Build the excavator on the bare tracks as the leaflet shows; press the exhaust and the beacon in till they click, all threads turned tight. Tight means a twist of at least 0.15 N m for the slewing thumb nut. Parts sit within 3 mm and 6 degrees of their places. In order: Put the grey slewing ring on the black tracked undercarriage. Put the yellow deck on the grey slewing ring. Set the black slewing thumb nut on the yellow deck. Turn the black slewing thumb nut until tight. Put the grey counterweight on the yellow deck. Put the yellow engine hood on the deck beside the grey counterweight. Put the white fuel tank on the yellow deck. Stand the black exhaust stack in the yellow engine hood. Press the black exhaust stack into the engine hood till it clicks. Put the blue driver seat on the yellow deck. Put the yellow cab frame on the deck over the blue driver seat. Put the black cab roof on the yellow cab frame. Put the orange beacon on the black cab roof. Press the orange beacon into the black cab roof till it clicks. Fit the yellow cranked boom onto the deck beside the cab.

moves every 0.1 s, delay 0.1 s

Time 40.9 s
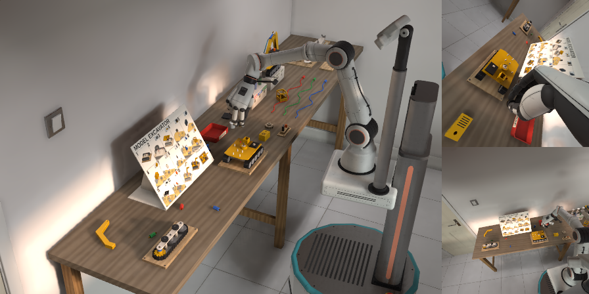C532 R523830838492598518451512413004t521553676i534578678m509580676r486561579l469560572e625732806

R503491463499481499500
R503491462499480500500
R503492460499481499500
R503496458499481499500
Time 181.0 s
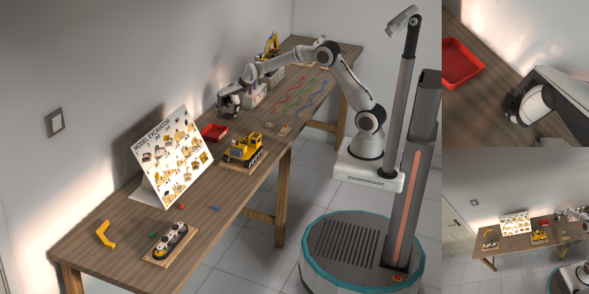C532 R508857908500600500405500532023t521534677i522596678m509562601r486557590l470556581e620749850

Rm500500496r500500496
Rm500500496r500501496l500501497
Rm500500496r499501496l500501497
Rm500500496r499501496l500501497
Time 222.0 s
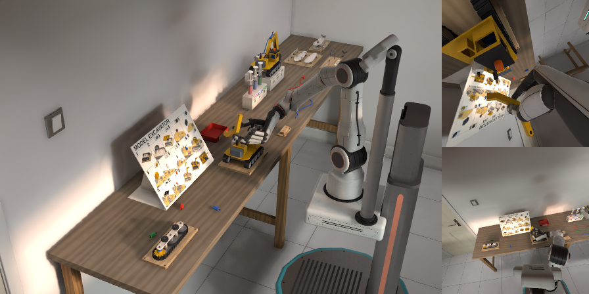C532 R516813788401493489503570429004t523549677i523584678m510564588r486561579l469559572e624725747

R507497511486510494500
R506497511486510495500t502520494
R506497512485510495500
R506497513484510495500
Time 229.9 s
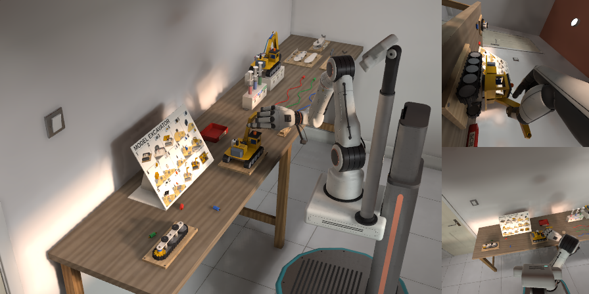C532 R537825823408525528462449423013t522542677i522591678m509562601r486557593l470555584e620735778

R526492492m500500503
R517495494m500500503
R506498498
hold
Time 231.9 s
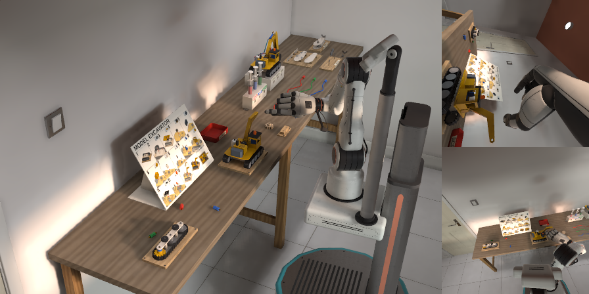C532 R557804816408525528462449423045t521520677i521612678m509561605r486557594l469555585e629726754

hold
hold
hold
hold
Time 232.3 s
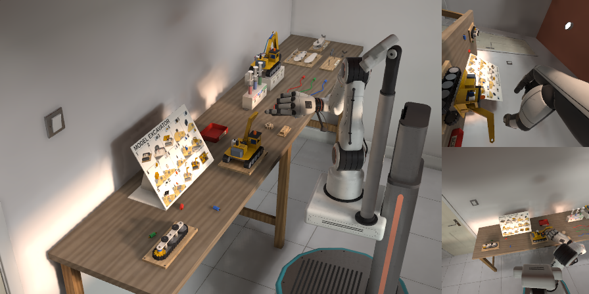C532 R557804817407525528462448423045t521520677i521612678m509561605r486557594l469555585e629726755

done
